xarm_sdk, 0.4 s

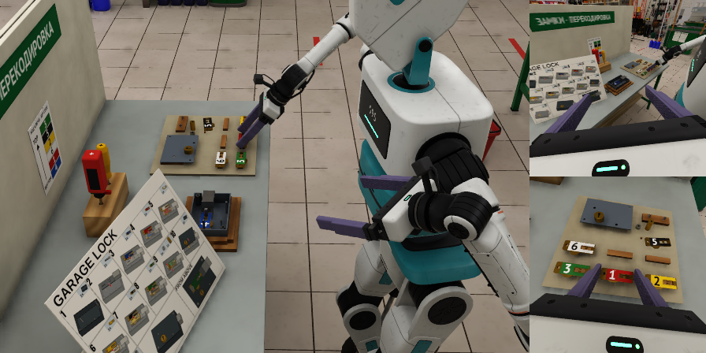R 387 -472 27, 60 -11 -79, -18 -98 0, 77. L 274 247 319, 53 -75 -41, -78 -62 13, 128. Base. Camera 573 1113 1043, -13 -80 -59, -99 16 0
right.set_servo_cartesian([387.5, -471.9, 26.7, 180.0, -37.6, -10.5])
right.set_gripper_position(509)
left.set_servo_cartesian([274.3, 247.1, 319.2, 162.8, -64.7, -35.8])
left.set_gripper_position(850)
base.move(0.0, 0.0, 0.0)

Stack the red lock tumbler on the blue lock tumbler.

right.set_servo_cartesian([396.2, -450.3, 62.0, 180.0, -37.6, -10.4])
right.set_gripper_position(443)
left.set_servo_cartesian([274.2, 247.2, 319.2, 162.8, -64.7, -35.8])
